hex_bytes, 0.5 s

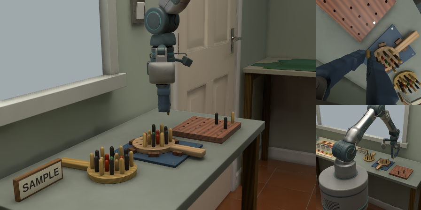R 13 280 1078, 1 100 0, -5 0 -100, 8. Base. Camera 1200, 0 25 97, 100 2 0

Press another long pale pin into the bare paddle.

53EA108B17F77FB6D0FE9800800800
